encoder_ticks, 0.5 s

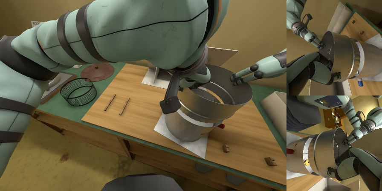R joints 73 122 -43 119 -49 76 74, 391 -310 261, 42 5 -90, -11 99 0, 0, tips 12 34 104, 17 41 105, 3 43 105. L joints 113 27 -53 111 104 -97 48, 375 -133 259, 42 5 -91, -10 99 0, 0, tips 13 -34 104, 17 -42 105, 4 -43 105. Torso joints 182. Base. Head -4 36. Camera 185 -8 447, 66 -5 -75, -6 -100 1
2877,3433,1561,3399,1486,2914,2887,0,12,34,104,17,41,105,3,43,105,3339,2357,1445,3311,3231,946,2600,0,13,-34,104,17,-42,105,4,-43,105,182,0,0,2048,2007,2463

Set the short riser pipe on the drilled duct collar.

2875,3449,1546,3405,1497,2909,2869,0,18,71,80,15,17,89,4,29,96,3339,2350,1439,3316,3222,949,2610,0,17,-69,81,15,-20,91,4,-29,97,182,0,0,2048,2007,2463
